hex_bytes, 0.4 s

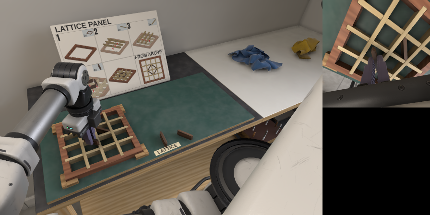R -205 508 419, 0 100 0, 30 0 95, 7. Camera 567, 1 67 74, 100 -2 0

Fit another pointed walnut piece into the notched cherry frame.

80A7E78067F87FB812FFF
